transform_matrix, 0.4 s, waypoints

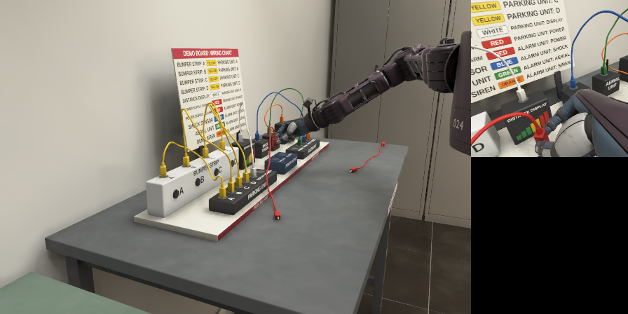R 380 -561 114, 75 19 -63, 25 -97 0, 3, tips 12 27 104, 13 48 106, 6 38 52, -8 35 47, -18 35 43. Base. Camera 594 680 396, -6 -96 -26, -100 7 -1
matrix: 0.613 0.251 0.750 0.380 0.160 -0.968 0.193 -0.561 0.774 0.002 -0.633 0.114; gripper: 0.003; thumb: 0.012 0.027 0.104; index: 0.013 0.048 0.106; middle: 0.006 0.038 0.052; ring: -0.008 0.035 0.047; little: -0.018 0.035 0.043
base: 0.000 0.000 0.000

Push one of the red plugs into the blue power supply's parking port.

matrix: 0.612 0.250 0.750 0.382 0.159 -0.968 0.193 -0.561 0.775 0.001 -0.632 0.109; gripper: 0.000; thumb: 0.014 0.040 0.100; index: 0.015 0.037 0.101; middle: 0.006 0.038 0.053; little: -0.018 0.034 0.043
